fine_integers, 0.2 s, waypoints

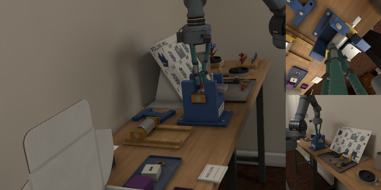R 447 121 158, 0 4 -100, -18 -98 -4, 19. Base. Camera 82 1393 511, 41 -87 -28, -91 -39 -12
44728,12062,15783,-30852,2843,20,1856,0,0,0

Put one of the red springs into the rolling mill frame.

44751,12166,15786,-30846,2828,10,1616,1,1,0
